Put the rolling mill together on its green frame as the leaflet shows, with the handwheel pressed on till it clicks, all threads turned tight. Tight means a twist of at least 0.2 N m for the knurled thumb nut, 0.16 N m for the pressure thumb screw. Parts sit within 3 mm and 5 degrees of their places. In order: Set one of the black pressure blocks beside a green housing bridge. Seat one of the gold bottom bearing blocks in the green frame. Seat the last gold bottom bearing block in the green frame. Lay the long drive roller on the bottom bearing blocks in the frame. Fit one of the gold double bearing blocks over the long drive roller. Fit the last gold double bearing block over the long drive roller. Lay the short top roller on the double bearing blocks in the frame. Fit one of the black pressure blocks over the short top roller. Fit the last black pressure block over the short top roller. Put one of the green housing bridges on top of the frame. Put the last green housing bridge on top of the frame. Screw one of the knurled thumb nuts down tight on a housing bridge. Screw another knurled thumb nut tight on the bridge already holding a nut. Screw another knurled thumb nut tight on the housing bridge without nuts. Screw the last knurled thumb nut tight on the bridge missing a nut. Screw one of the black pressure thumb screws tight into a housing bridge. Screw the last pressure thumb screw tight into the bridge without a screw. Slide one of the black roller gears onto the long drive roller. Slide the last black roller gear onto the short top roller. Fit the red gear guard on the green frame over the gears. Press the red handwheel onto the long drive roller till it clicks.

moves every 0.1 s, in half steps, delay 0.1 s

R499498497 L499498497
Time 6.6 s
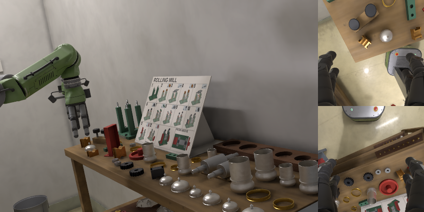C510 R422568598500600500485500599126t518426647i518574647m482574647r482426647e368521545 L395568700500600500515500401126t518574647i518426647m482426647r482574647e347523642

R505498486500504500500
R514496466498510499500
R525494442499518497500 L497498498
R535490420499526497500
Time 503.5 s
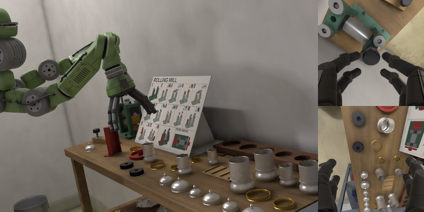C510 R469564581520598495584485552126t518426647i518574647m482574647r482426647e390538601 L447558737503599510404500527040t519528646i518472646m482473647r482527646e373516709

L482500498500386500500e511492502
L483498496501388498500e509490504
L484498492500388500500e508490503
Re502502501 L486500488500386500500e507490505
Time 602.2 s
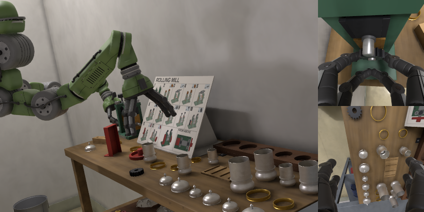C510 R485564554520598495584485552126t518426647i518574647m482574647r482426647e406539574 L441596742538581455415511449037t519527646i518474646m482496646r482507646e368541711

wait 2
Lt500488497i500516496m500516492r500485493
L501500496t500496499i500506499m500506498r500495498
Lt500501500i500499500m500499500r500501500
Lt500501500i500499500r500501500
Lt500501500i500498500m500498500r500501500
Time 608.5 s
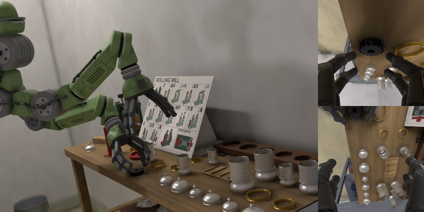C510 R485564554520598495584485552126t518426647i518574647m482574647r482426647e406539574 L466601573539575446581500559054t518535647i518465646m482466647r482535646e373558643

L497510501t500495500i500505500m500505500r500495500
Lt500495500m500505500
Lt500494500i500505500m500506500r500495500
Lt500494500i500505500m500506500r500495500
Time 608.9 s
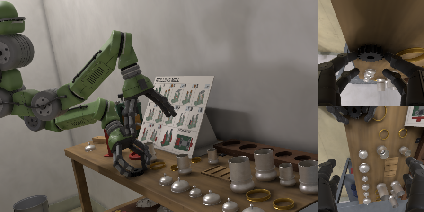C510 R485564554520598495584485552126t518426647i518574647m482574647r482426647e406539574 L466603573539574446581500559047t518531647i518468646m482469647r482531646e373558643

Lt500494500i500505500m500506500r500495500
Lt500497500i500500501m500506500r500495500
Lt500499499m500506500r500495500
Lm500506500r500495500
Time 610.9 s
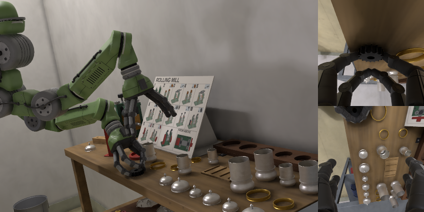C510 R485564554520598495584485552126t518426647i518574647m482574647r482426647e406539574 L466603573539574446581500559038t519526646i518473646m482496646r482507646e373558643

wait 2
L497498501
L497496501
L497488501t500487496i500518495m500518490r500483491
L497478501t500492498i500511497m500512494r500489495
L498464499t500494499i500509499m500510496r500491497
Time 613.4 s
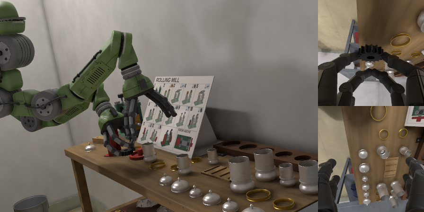C510 R485564554520598495584485552126t518426647i518574647m482574647r482426647e406539574 L459585581540574446579502561037t519526646i518473646m482497646r482507646e368558647

L434434564497494505500
L438434567498496503500
L444434568
L459438571503504502500
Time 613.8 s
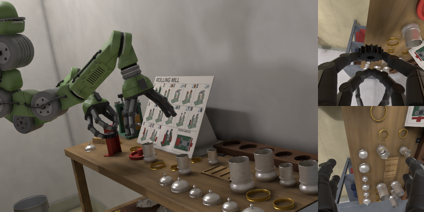C510 R485564554520598495584485552126t518426647i518574647m482574647r482426647e406539574 L446571595540574446577505564037t519526646i518473646m482497646r482507646e358560654

L476446571509510501500
L503458567513518499500
L524470567517526497500
L539478577517528497500
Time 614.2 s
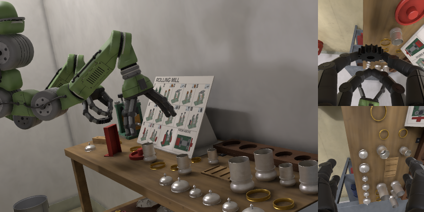C510 R485564554520598495584485552126t518426647i518574647m482574647r482426647e407539574 L443561609536577447583500556037t519526646i518473646m482497646r482507646e357557658

L543480590514526500500
L535486601509516504500
L522488607503506507500
L508494609496494509500
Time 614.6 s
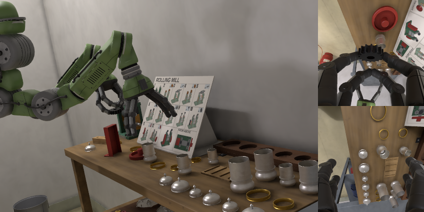C510 R485564554520598495584485552126t518426647i518574647m482574647r482426647e406539574 L452558629527582449590497543037t519526646i518473646m482497646r482507646e369549663

L499498611493482514500
L491504610490472518500
L483506610488466518500
L476510607485462521500
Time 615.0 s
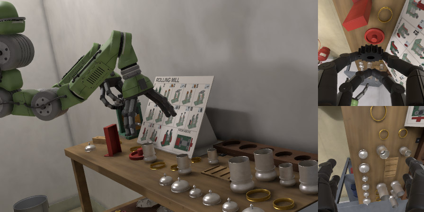C510 R485564554520598495584485552126t518426647i518574647m482574647r482426647e406539574 L451558653526581447583510555037t519526646i518473646m482497646r482507646e370545672

L471510606483456522500e478498536
L467512606481452524500e476504535
Re500502500 L462514602480450525500e473498530
L459516600478448526500
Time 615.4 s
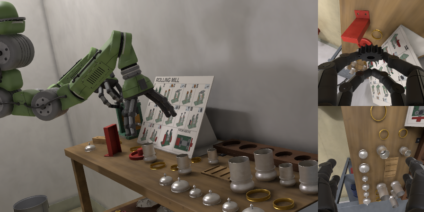C510 R485564554520598495584485552126t518426647i518574647m482574647r482426647e406539574 L446561676530578445557531576037t519526646i518473646m482497646r482507646e364545680

L458518597478446526500
L456516596476446528500
L454516592475446526500
L455518588473446525500
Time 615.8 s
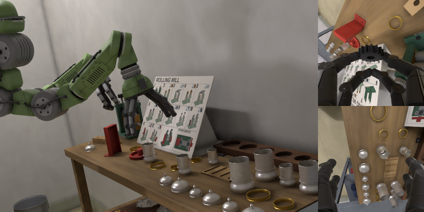C510 R485564554520598495584485552126t518426647i518574647m482574647r482426647e406539574 L437564697537575445516554583037t519526646i518473646m482497646r482507646e358543685

L454518585473446525500
L453516584470448526500
L452516581470448526500
L453516579470448526500
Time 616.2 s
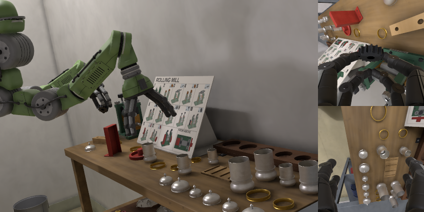C510 R485564554520598495584485552126t518426647i518574647m482574647r482426647e407539574 L428568716545570445473569567037t519526646i518473646m482497646r482507646e352541690

L452518578469448525500
L455518576467450524500
L462520573467450524500
L475522568464450524500
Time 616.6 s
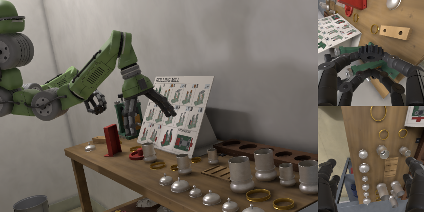C510 R485564554520598495584485552126t518426647i518574647m482574647r482426647e407539574 L419572733553566447440574532037t519526646i518473646m482497646r482507646e349538697

L489524563464452524500
L513528555464454524500
L539532546461454525500
L565534532464460524500
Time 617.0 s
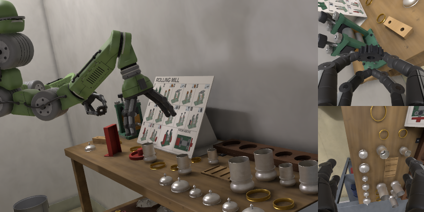C510 R485564554520598495584485552126t518426647i518574647m482574647r482426647e407539574 L419578746560562449424563487037t519526646i518473646m482497646r482507646e349536706

L580534521469464520500
L573526511477472516500e537506523
L552518502486480510500
L534508489494490505500
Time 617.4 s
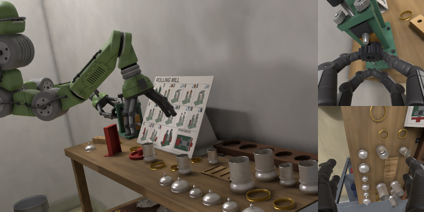C510 R485564554520598495584485552126t518426647i518574647m482574647r482426647e407539574 L434585751563559450422546457037t519526646i518473646m482497646r482507646e357535715

L522498479
L508496481
hold
hold
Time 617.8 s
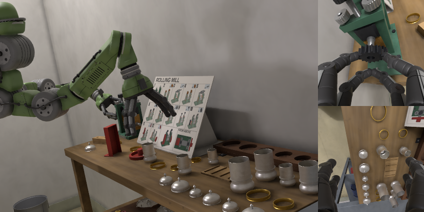C510 R485564554520598495584485552126t518426647i518574647m482574647r482426647e407539574 L438586748563559450423544454037t519526646i518473646m482497646r482507646e359537713

hold
hold
L498498499
L501498496
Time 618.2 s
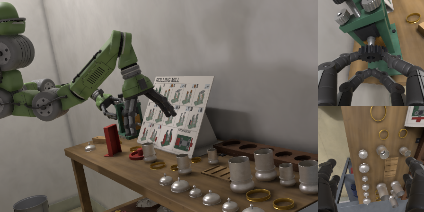C510 R485564554520598495584486552126t518426647i518574647m482574647r482426647e407539574 L438586748563559450423544454037t519526646i518473646m482497646r482507646e359537713

L504498491498502496500
L507498486
L507498486
L505498489
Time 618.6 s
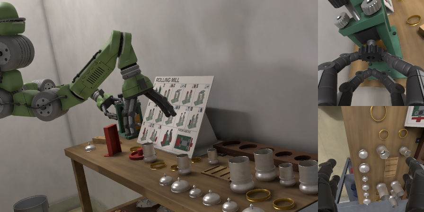C510 R485564554520598495584485552126t518426647i518574647m482574647r482426647e407539574 L439586746564558449423545454037t519526646i518473646m482497646r482507646e360537713

hold
hold
L499498497
hold
